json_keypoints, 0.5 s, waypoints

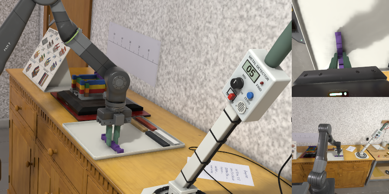R 528 -176 22, 0 0 -100, 100 2 0, 15. Base. Camera -39 -1327 559, 49 83 -27, 87 -48 10
{"arm": {"points": [527.5, -176.8, 142.1, 510.4, -176.7, 22.0, 545.5, -176.0, 22.1]}, "base": [0.0, 0.0, 0.000]}

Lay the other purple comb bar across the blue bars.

{"arm": {"points": [531.7, -147.3, 219.9, 517.5, -148.2, 100.0, 545.9, -147.6, 99.9]}, "base": [0.7, 1.0, 0.000]}
